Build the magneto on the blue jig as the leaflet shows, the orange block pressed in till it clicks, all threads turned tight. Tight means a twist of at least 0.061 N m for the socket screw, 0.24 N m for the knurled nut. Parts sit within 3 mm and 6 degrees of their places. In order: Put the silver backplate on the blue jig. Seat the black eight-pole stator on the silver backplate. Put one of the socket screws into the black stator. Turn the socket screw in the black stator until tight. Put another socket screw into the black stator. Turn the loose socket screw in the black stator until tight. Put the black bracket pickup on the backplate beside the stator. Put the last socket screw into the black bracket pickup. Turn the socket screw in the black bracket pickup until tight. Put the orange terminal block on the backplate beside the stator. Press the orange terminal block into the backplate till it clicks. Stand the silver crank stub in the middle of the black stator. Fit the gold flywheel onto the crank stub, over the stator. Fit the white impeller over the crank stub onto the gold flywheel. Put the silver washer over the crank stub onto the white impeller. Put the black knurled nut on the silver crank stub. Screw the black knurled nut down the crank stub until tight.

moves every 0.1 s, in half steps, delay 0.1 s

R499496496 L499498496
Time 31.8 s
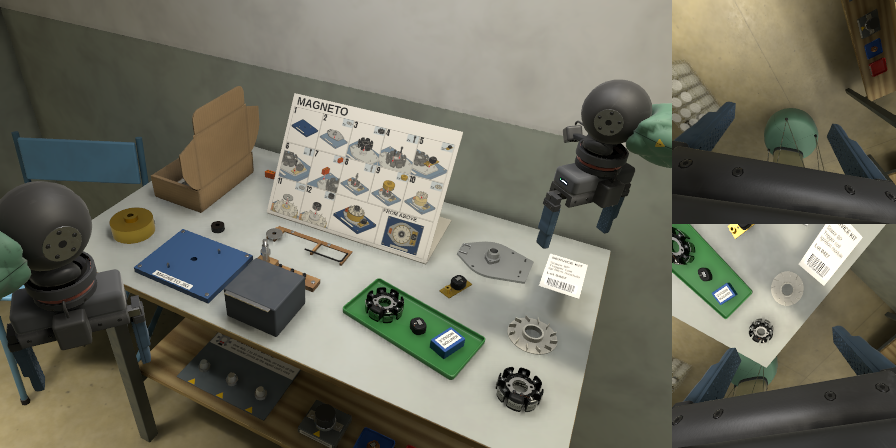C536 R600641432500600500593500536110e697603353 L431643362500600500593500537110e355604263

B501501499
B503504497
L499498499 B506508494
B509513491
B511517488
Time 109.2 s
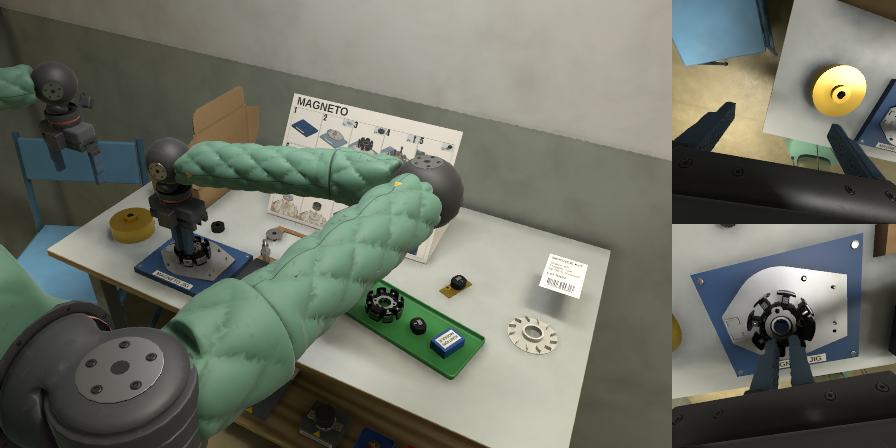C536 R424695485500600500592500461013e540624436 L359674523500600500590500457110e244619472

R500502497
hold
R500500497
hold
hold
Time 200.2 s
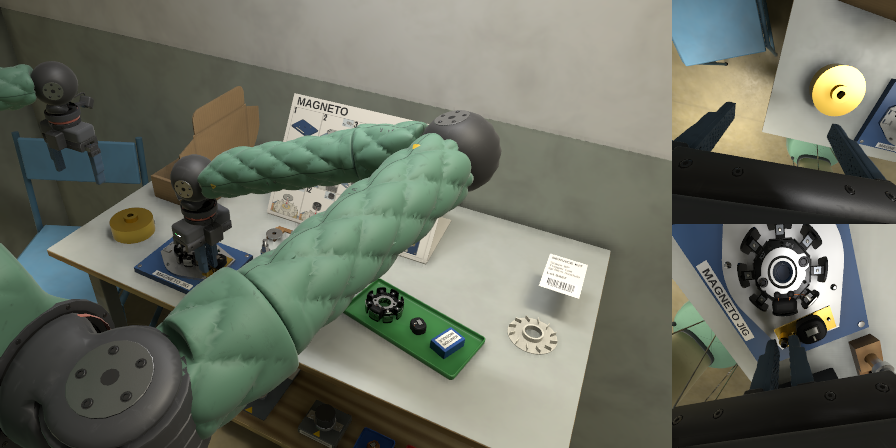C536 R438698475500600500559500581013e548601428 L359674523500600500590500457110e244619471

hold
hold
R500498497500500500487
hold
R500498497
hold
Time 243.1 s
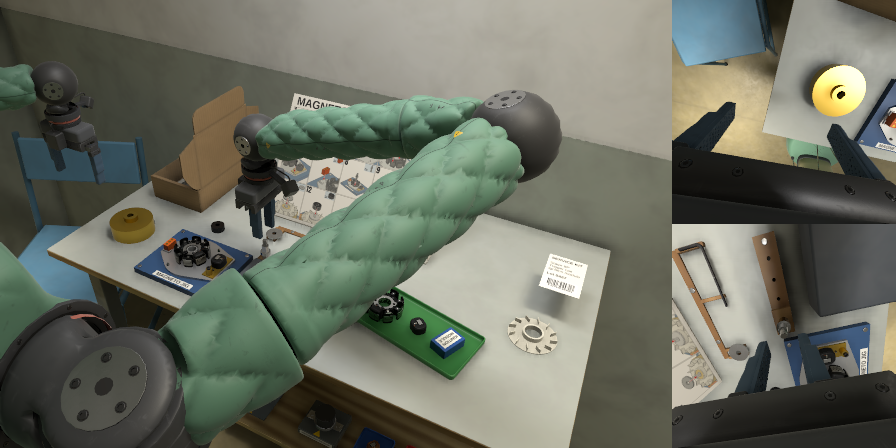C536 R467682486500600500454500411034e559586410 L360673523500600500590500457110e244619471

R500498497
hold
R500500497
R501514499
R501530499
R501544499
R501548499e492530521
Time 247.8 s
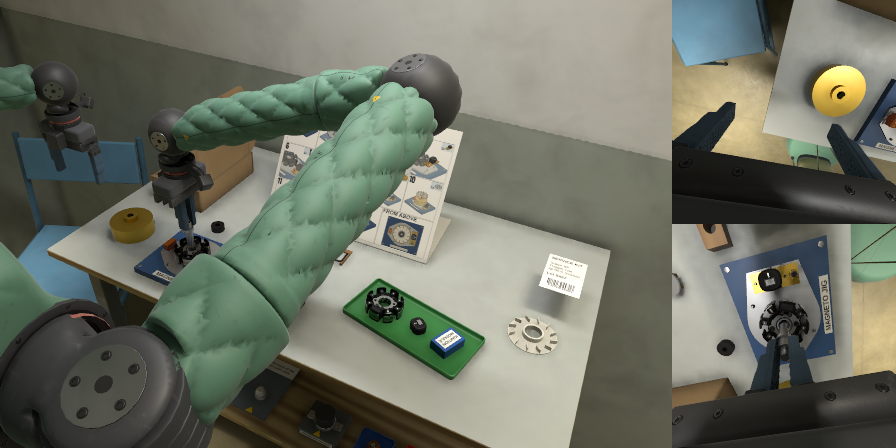C536 R426682489500600500454500411012e532584436 L360673523500600500590500457110e244619472

hold
R502508496
R502520496
R500528497
R501530499
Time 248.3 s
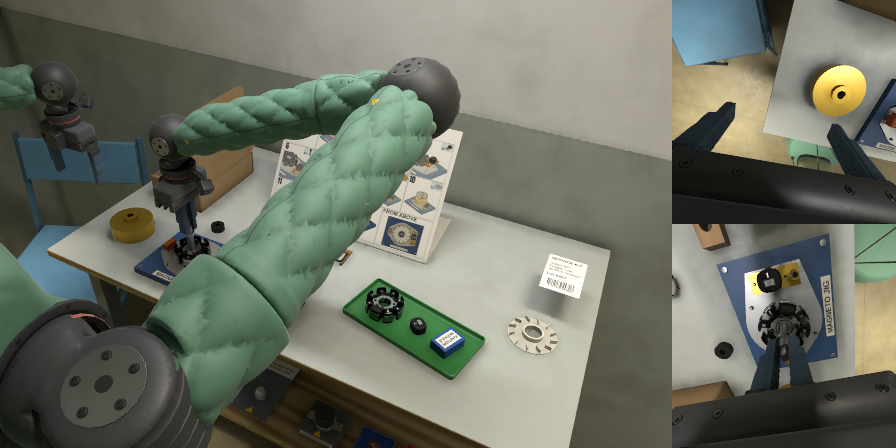C536 R426687489500600500454500411012e532586437 L359673523500600500590500457110e244619472

R501530499e492522512
R500526497
R500520497
R500512497
hold
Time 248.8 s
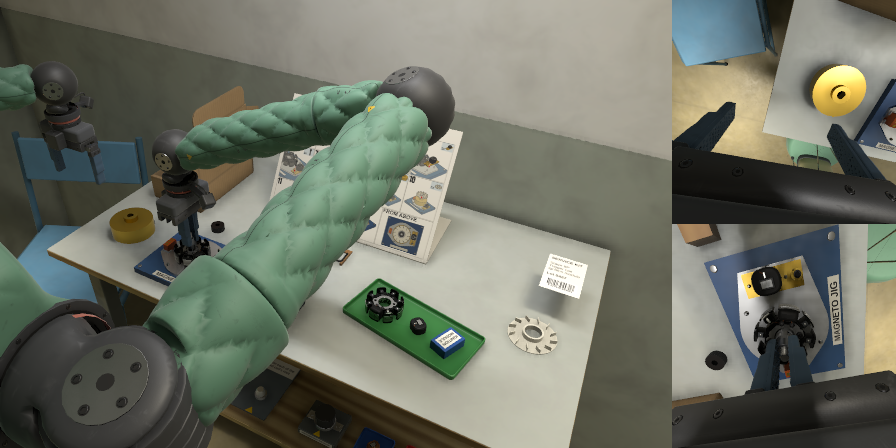C536 R426694489500600500453500411012e531589438 L359674523500600500590500457110e244619472

hold
hold
R500498497501500501510 L500496497500500500460
L500496497500500500460
L500496497500500500460
L501498499500500500460
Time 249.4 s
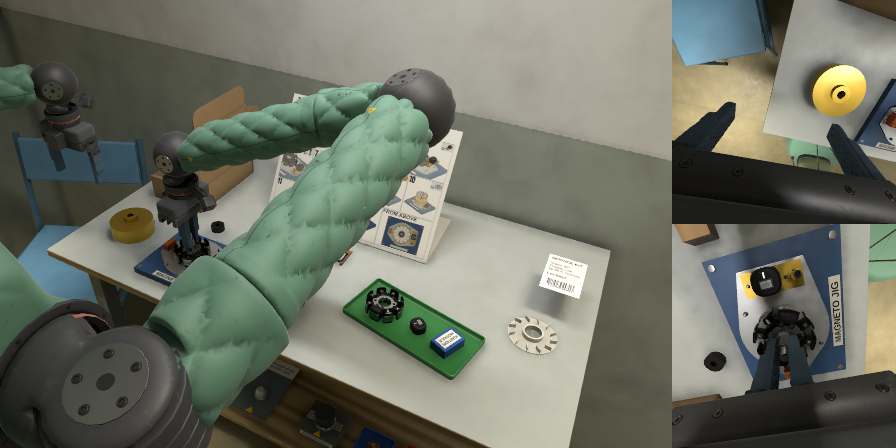C536 R426694489500600500454500411022e532590438 L359673523500600500590500457089e244619471

L501498499500500500474
hold
R503494497 L503496494
R503482497 L513500493
R502466496 L526506493
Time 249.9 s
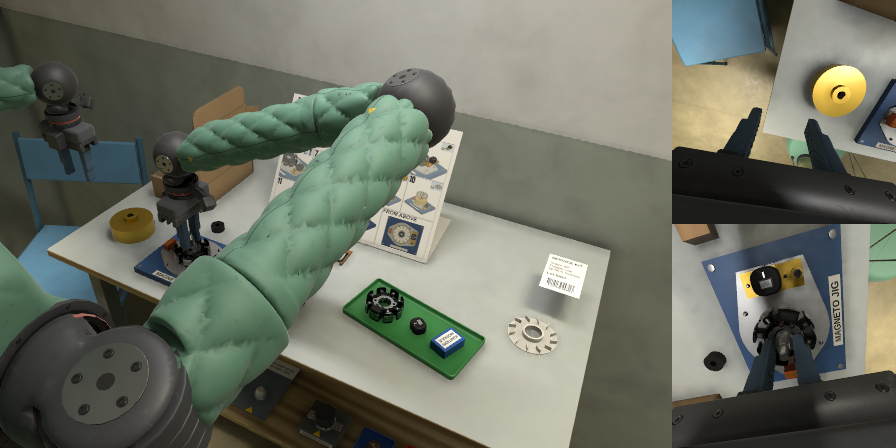C536 R427693489499600500454500411022e532589438 L360674523500600500590500457052e245619472

R503440497 L549516488
R509418498 L569526483
R529408490e518456470 L582532479e563506559
R552412482 L582536479
R579428474 L566536483
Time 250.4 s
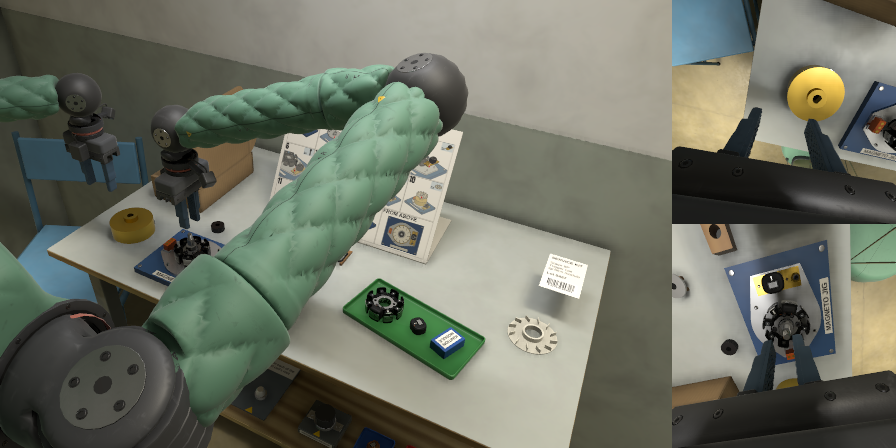C536 R432673488500600500454500411022e538578429 L378682519500600500590500457052e257621484

R599452469 L544536486
R610474467e575502425 L523526492
R618486465e573502420 L510518496
R619494464 L501508499
R620496466
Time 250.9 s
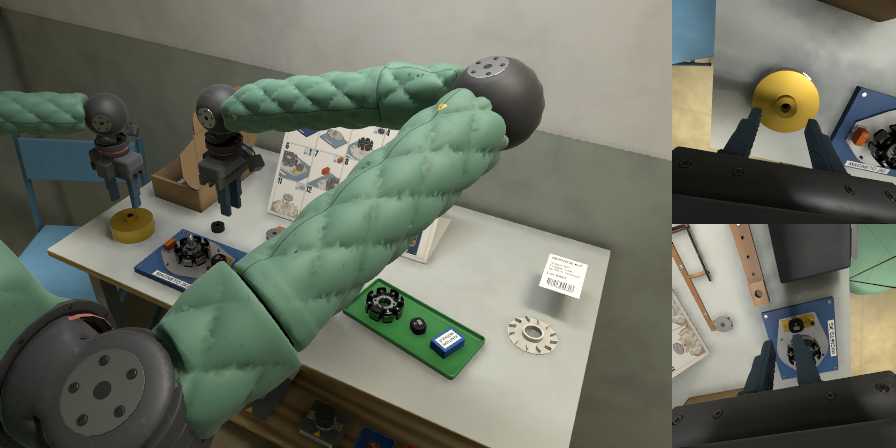C536 R458666481499600500454500411022e559577406 L384689518500600499590500457052e262623488

R620498466
R625498464e561522409
R622498464e552516409
R615498465 L500496497
R610504467
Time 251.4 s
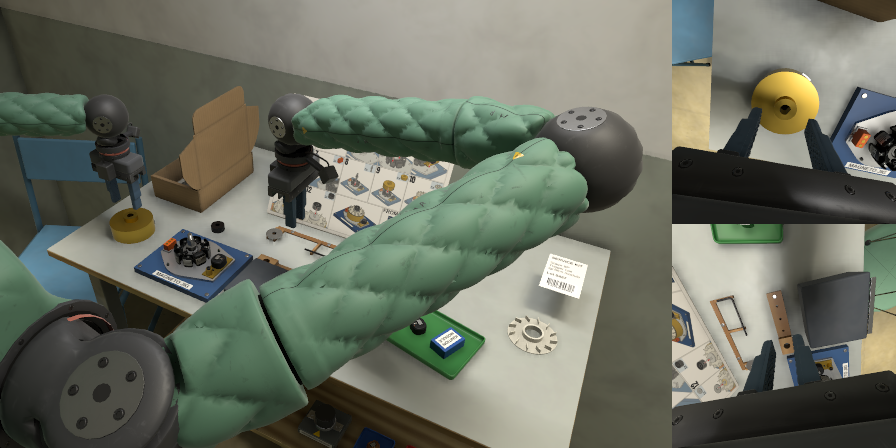C536 R494667471499600500454500411022e576582379 L384689518500600500590500457052e262623488

R605508469
R589516473e525524442
R572522478
R543520488
R520520492
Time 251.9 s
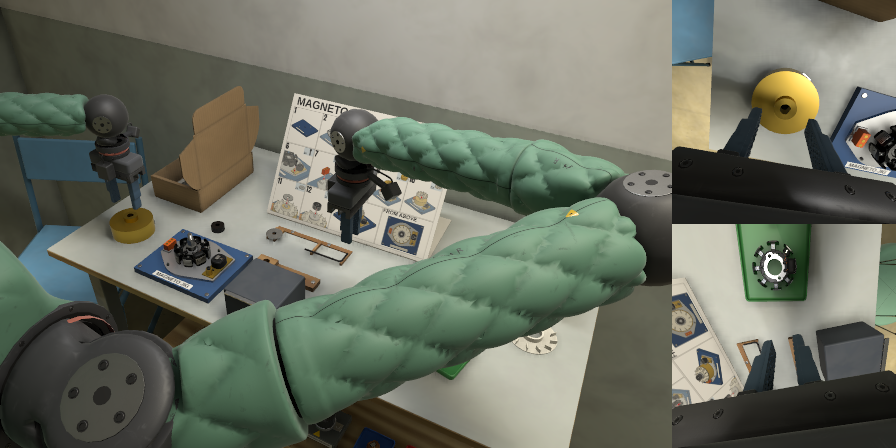C536 R515671465499600500454500411022e583588362 L384689518500600500590500457052e262623488

hold
R501502499
hold
hold
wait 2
L501510499
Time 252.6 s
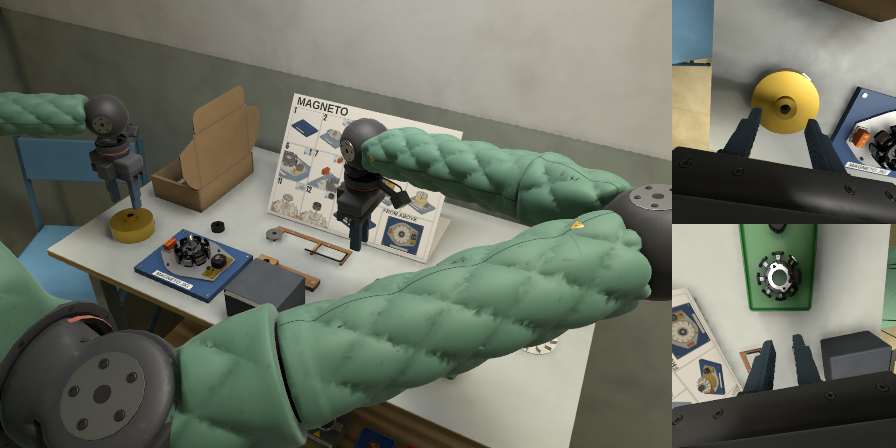C536 R516673465499600500454500411022e584589362 L384689518500600500590500457052e262623488

L503524497
L502536496
L502540496
L502530496
L500518497
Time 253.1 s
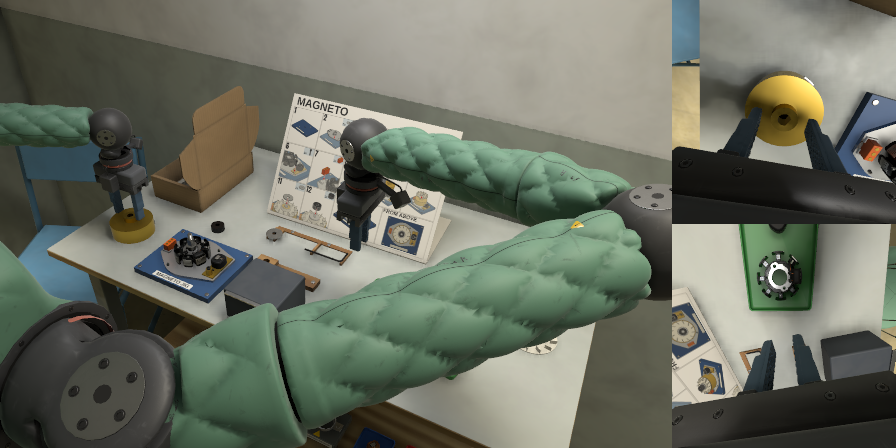C536 R516673465499600500454500411022e584589362 L384698518500600499590500457052e263627488

L500506497
hold
hold
L501498499501500501460
L501498499501500501460
L500496497500500500460
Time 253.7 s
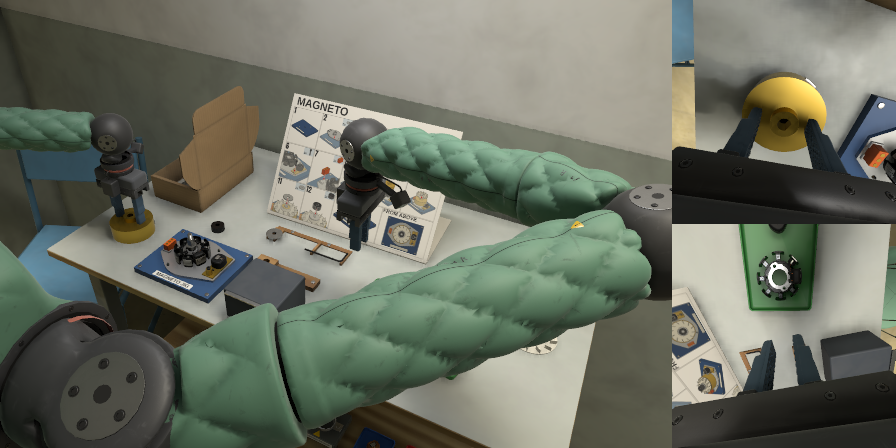C536 R516673465499600500454500411022e584589362 L385699518499600500590501457031e263627489

L500496497501500499469
L500494497
L500486497
L500474497
L501450499500500500500e510482507
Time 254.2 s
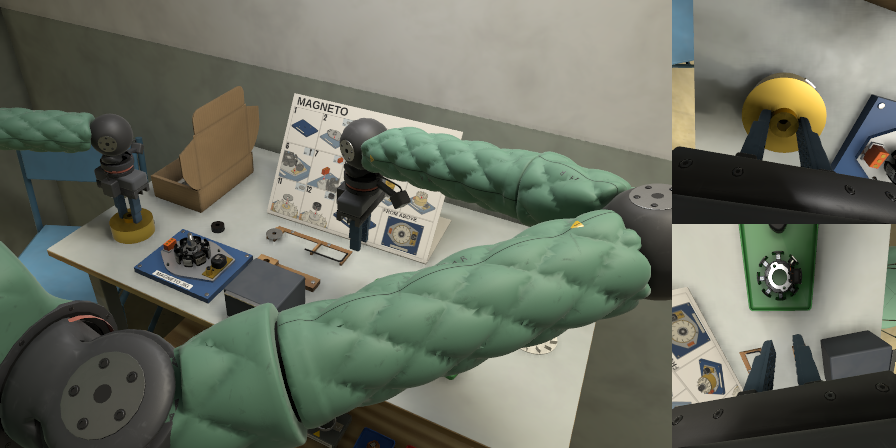C536 R516673465500600500454500411022e584589362 L384698518500600500590500457031e262627488

L500430497
L500420497
L500430497
L503446500
L501466499
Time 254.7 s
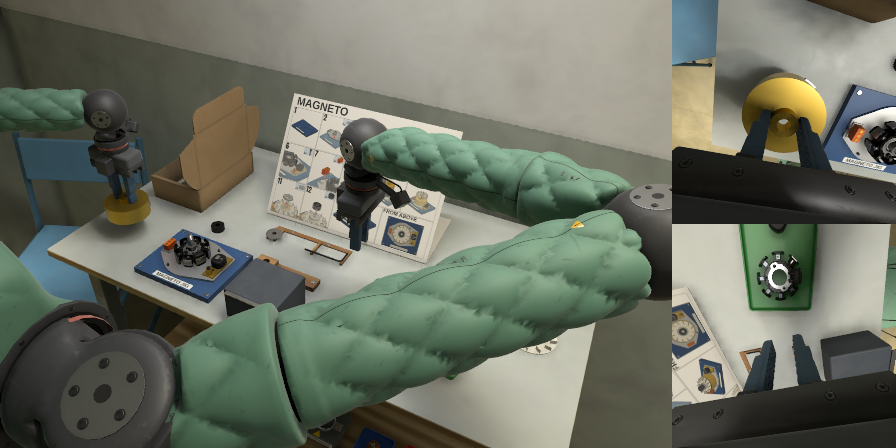C536 R516673465499600500454500411022e584589362 L384682518500600500590500457031e262621488

R500498497
hold
L500492497
hold
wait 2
L507484493500506500500
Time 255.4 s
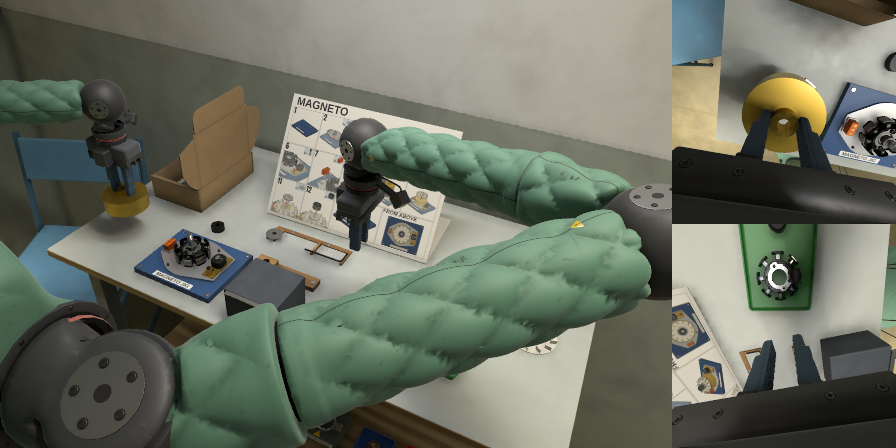C536 R516673465500600500454500411022e584589362 L384680518500600500590500457031e262621488

L519474485500514500500
L542472469500530500500e540492531
L566476453500548500500e560492542
L585482441500562500500e578494553
L591488436500568500500e585500555
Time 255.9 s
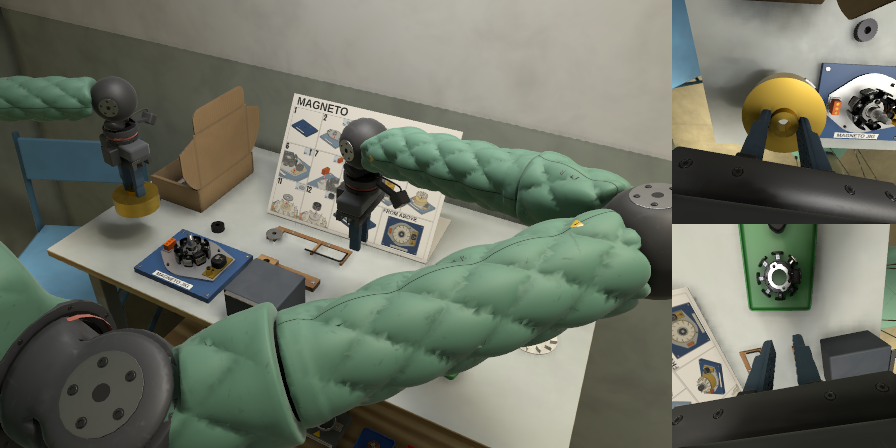C536 R516673465499600500453500411022e584589362 L397676509500600500571500430031e272619495

L593492433500570500500e594500555
L589494434500568500500e600504552
L579494444500560500500e589504543
L567494452500552500500e579502536
L553498460500542500500e567506528
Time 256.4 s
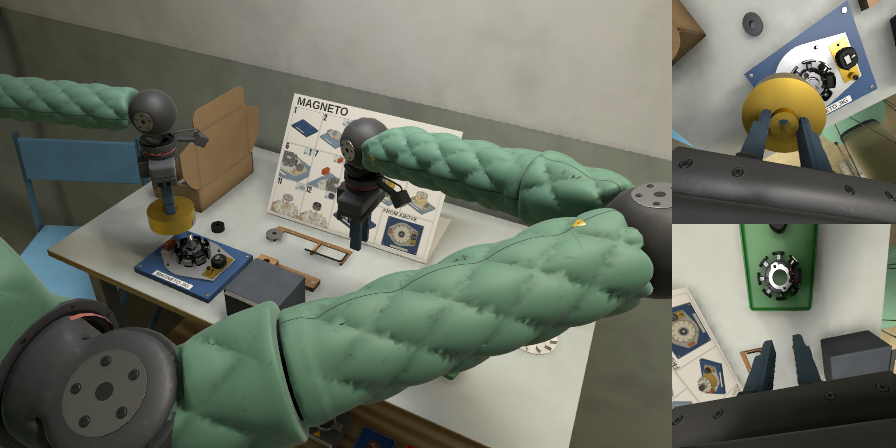C536 R516673465499600500454500411022e584589362 L421676493499600500516500401031e294619507

L541494468500532500500e551502521
L526494478500522500500e535500514
L515494486500512500500e522506509
L506492495e513504505
Le506502503
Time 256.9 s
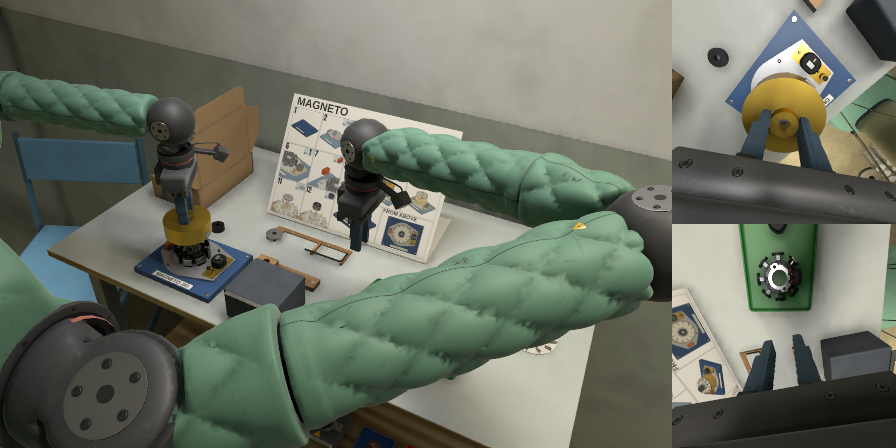C536 R516673465499600500454500411022e584589362 L427676489499600500502500400031e303619510

L499494499500500500500
hold
hold
hold
L496494498
L494494500
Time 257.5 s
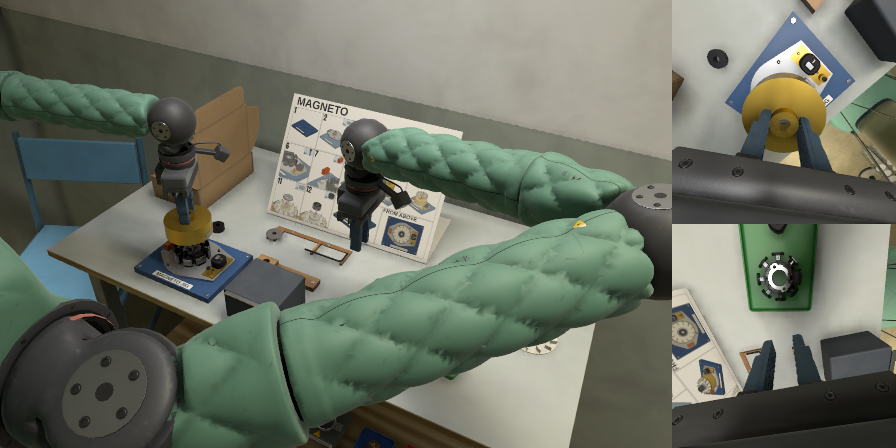C536 R516673465499600500454500411022e584589362 L427676489499600500502500400031e303619510

hold
hold
hold
L500502497
L500512497
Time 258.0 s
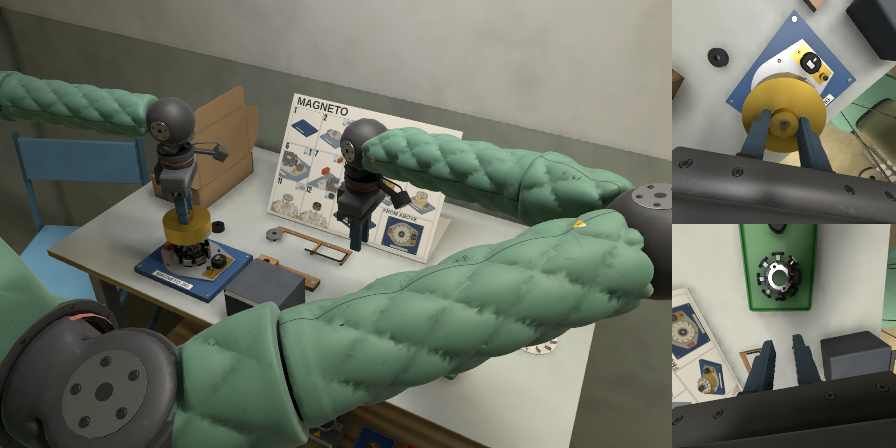C536 R516673465499600500454500411022e584589362 L426677489499600500502500400031e303620510

L500520497
L499522499
L499524499
L499526499e504516502
L497524497e504514502
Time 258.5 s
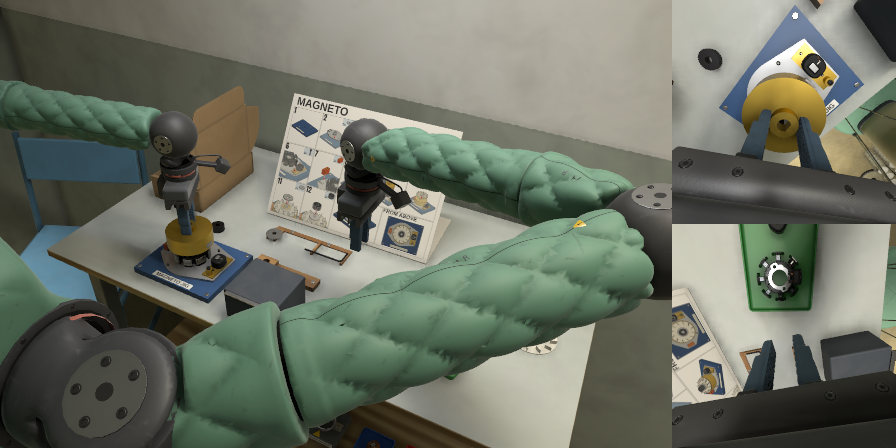C536 R516673465499600500454500411022e584589362 L427686489499600500502500400031e303624510

L497524497e504514502
L499522499e504520502
L500518500e507514502
L499514499e504514502
L499506499e504510502
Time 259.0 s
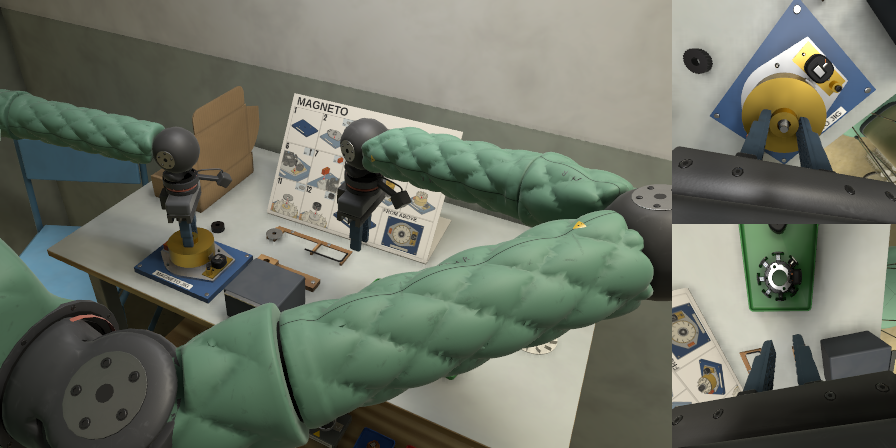C536 R516673465499600500454500411022e584589362 L427692489499600500502500400031e303627510

L499498499e504506502
Le504502502
hold
hold
R499498499500500500522 L497498497500502500513
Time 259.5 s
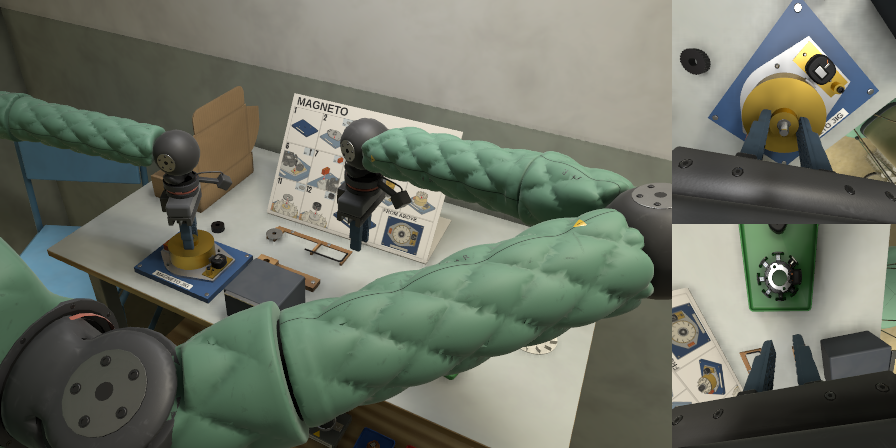C536 R516673465499600500454500411022e584589362 L427693489500600500502500400031e303627510

L499498499
hold
hold
L499496499
R510500496 L499484499
R526502490 L499468499
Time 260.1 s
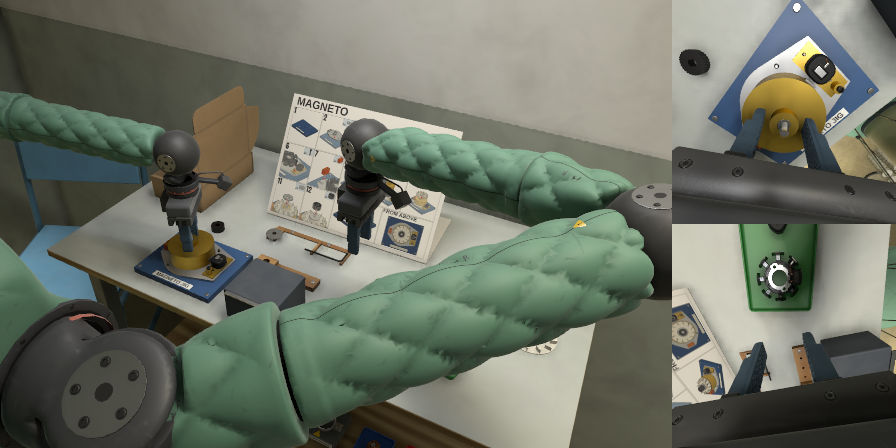C536 R517673465499600500454500411044e584589361 L427692489499600500501500400044e303627510

R552508482500502500500 L496440498e499474501
R575514475500504500500 L491418502
R593518469501506499500 L478410517
R606520468e513530440 L459416535
R608520466499504499500e510524442 L440436553e436474475
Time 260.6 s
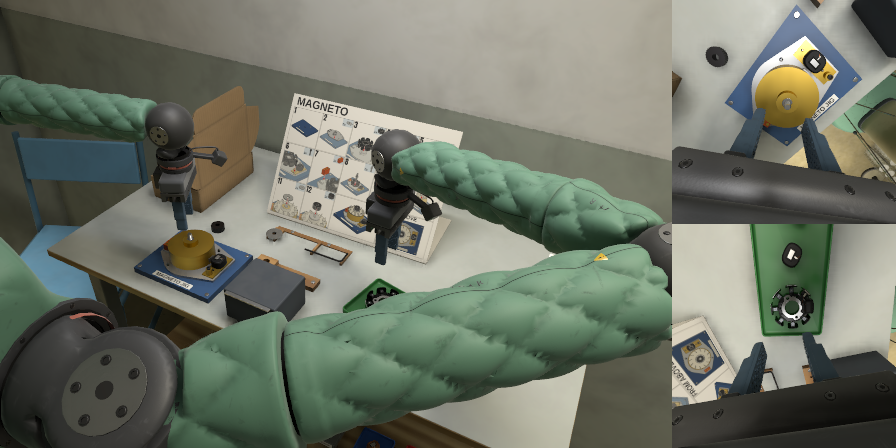C536 R535677460500600501451500413044e588595345 L423675492500600500501500400044e297618508

R609520468499506499500e508524444 L423456567e423482470
R608520466500506500500e508528449 L413474577e420494460
R606520468500504500500e505526458 L412488578e422504463
R612522465499504499500e503524459 L406494584500498500500e425506460
R610522467500504497500e503522465 L407496582e434508458
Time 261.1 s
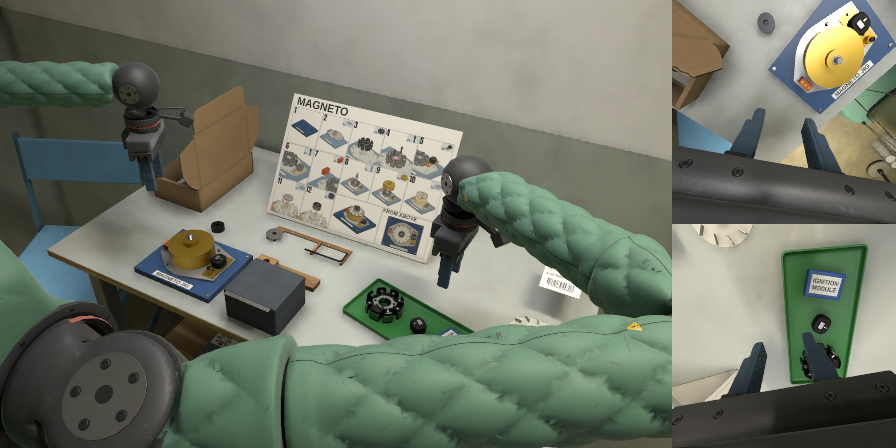C536 R565684451499600500447500415044e590602328 L402667511500600500501500400044e275616497

R606522468501504499500e501520472 L407498582e441508462
R600522470500504500500 L410500580e449508465
R593524471499506499500 L413504577e459510470
R582524474 L422508569e470504476
R565528479501502499500 L434518558
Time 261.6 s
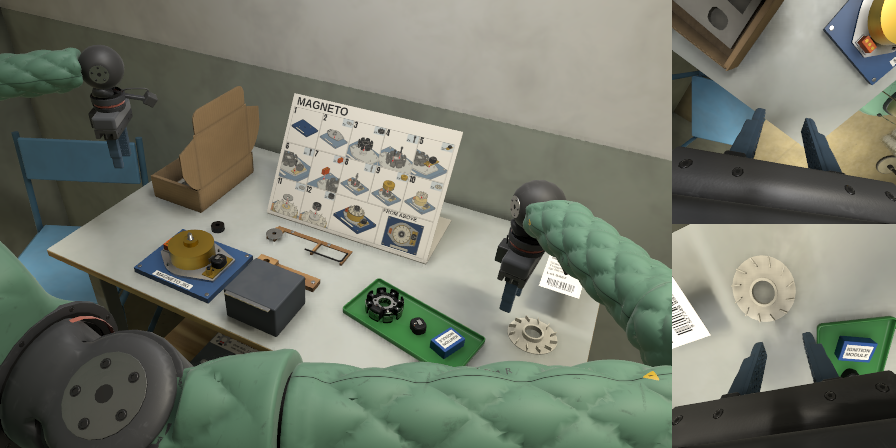C536 R592691443499600500444500417044e590607319 L379667532500600499501499400044e260617486

R549528485501502499500 L447520546
R529522490 L466522528
R512514495 L484520512
R503506497 L493512504
hold
